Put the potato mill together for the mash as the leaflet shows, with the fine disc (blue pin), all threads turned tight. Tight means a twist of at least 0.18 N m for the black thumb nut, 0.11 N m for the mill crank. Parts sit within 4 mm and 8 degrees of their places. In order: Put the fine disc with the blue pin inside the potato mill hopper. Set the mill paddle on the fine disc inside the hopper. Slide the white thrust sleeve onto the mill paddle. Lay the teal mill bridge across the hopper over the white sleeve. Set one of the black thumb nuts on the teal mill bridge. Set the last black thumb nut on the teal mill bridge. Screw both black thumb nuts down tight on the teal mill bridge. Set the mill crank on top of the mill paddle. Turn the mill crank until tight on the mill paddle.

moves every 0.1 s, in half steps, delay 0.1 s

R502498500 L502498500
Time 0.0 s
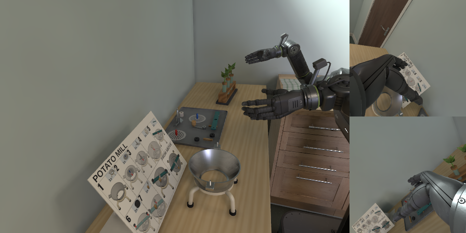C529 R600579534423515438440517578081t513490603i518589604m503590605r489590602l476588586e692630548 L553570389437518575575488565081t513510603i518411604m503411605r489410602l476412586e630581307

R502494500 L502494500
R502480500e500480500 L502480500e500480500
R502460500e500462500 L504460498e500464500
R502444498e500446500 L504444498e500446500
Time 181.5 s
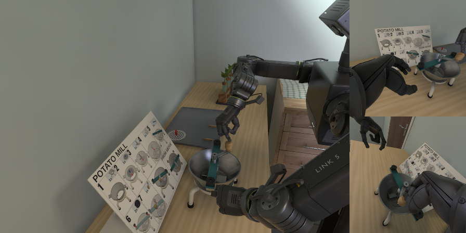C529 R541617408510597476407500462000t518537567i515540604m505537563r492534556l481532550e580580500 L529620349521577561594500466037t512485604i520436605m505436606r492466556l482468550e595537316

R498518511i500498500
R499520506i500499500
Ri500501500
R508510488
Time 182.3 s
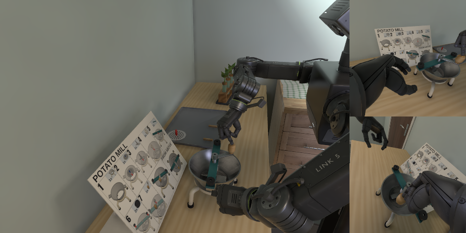C529 R542619402510597476407500462000t518537567i515536603m505537563r492534556l481532550e578581495 L530620349521577561594501466037t512485604i520436605m505436606r492466556l482468550e595537316

R487508411i499505502e479498412
R470508418i498506502e483498414
R455508426
R441510439i498508503
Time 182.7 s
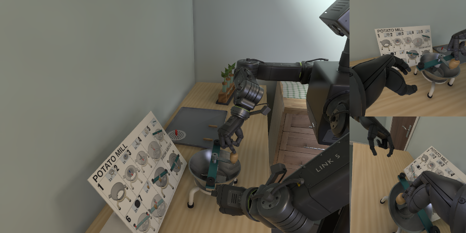C529 R538619389510597476407501462000t518537567i516534602m505537563r492534556l481532550e575580482 L530620349521577561594501466037t512485604i520436605m505436606r492466556l482468550e595537316

R427510454i498510504
R418508471i498511504
R413508488i498511504
R412508509i498512503
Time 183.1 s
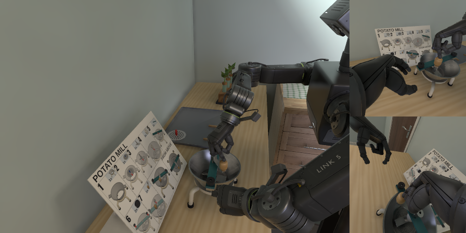C529 R527619383511597476408501462000t518537567i515537604m505537563r492534556l481532550e575582472 L530620349521577561594501466037t512485604i520436605m505436606r492466556l482468550e595537316

R416508528i498512503
R423508546i498509503
R433508560i498509503
R447510572i498509503e498508527
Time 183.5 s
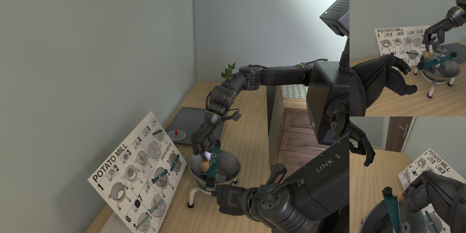C529 R515619388510597476408501462000t518537567i514540604m505537563r492534556l481532550e574584470 L530620349521577561594501466037t512485604i520436605m505436606r492466556l482468550e595537316

R461510582i498508502e500502547
R478508587e503488564 Le496498499
R495508592i498509502e505486576
R507502578i498510502
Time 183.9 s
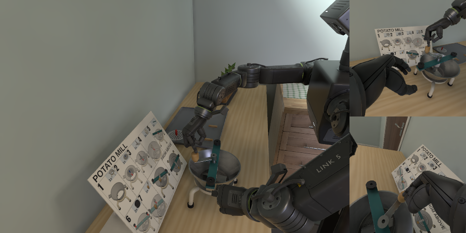C529 R510619400510597476407500462000t518537567i515539604m505537563r492534556l481532550e575582479 L530620349521577561594501466037t512485604i520436605m505436606r492466556l482468550e594537316

R511490553
R509486529
R504486511i498510502
Ri499506501
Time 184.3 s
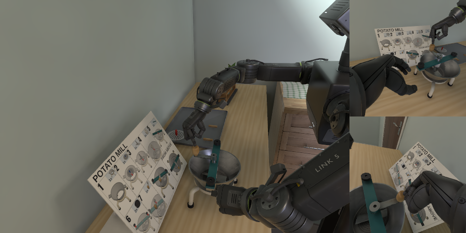C529 R511618407510597476407500462000t518537567i514545606m505537563r492534556l481532550e576581485 L529620349521577561594500466037t512485604i520436605m505436606r492466556l482468550e594537316

Ri500497499
Ri501495499
Ri501496499
hold
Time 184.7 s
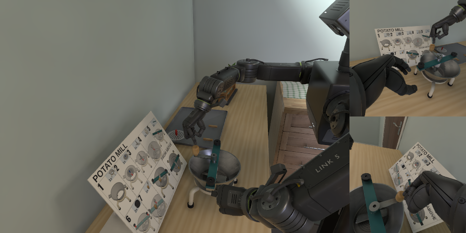C529 R511617407510597476407500462000t518537567i515541605m505537563r492534556l481532550e576580485 L530620349521577561594501466037t512485604i520436605m505436606r492466556l482468550e595537316

R501498496
R500498488
R500500486
R500502490
R501510496
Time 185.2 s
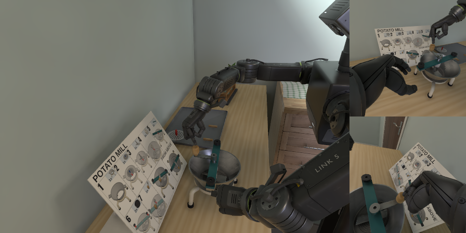C529 R510617405510597476407500462000t518537567i515541605m505537563r492534556l481532550e575581483 L530620349521577561594501466037t512485604i520436605m505436606r492466556l482468550e595537316

R502516500
R502518502
R502514502
R511512514
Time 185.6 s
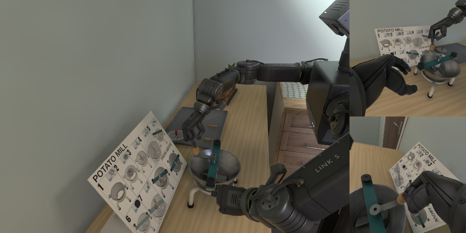C529 R510619405510597476407500462000t518537567i515540605m505537563r492534556l481532550e575582483 L530620349521577561594501466037t512485604i520436605m505436606r492466556l482468550e595537316

R522512537
R540512556e516500572
R558512565
R575512558
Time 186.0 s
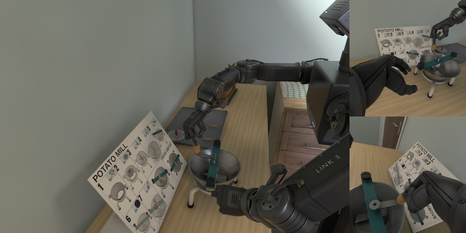C529 R513619410509597476407499463000t518537567i515539604m505537563r492534556l481532550e577581491 L530620349521577561594501466037t512485604i520436605m505436606r492466556l482468550e594537316

R587512544i499503501
R593512525i499504501
R594510506
R595508484i498507502
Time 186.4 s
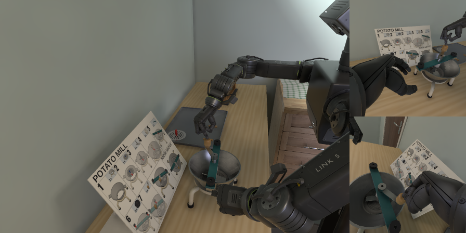C529 R525620416509597476407499463000t518537567i515535602m505537563r492534556l481532550e581581502 L530620349521577561594501466037t512485604i520436605m505436606r492466556l482468550e594537316

R590506467i498509503e503492506
R581506450i498509504e493490481
R568506436i498509504e486490464
R552506422e478496443
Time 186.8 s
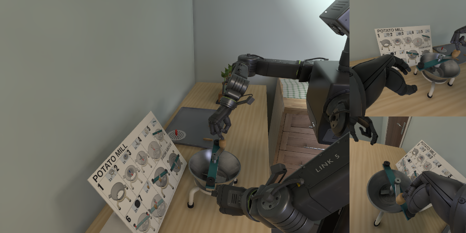C529 R538620412509597476407500462000t518537567i515536603m505537563r492534556l481532550e581579502 L530620349521577561594501466037t512485604i520436605m505436606r492466556l482468550e594537316

R534506413i498510503e476494431
R515506408e474502417
R495506410e477502413 Le502504500
R475508413i498509503e481504412
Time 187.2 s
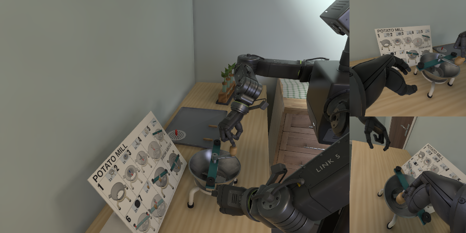C529 R543620399510597476407500462000t518537567i515536603m505537563r492534556l481532550e577578491 L530620349521577561594501466037t512485604i520436605m505436606r492466556l482468550e594537316

R456508420
R442508433i498510503
R430508447i497512504
R435502464i497513504
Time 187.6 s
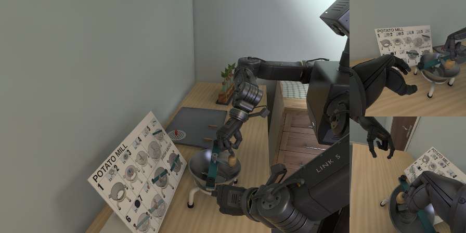C529 R536619387511597476408501462000t518537567i515536603m505537563r492534556l481532550e575578478 L530620349521577561594501466037t512485604i520436605m505436606r492466556l482468550e595537316

R454492481i497514504
R477486494i497513503
Ri498510502
Ri498507501
